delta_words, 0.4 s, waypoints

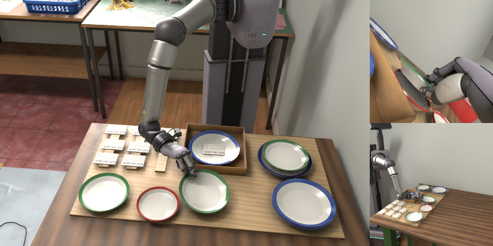R 25 737 684, 44 72 -54, 45 -70 -56, 0, tips 14 31 103, 20 41 105, 5 42 104, -8 36 47. Base. Camera 796, 0 62 78, 100 -1 0

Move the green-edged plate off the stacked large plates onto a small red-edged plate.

R left 2 down 18 away 2 tipaway 15 tipleft 12t500499499i500501500m500500500r500500500 B500500500
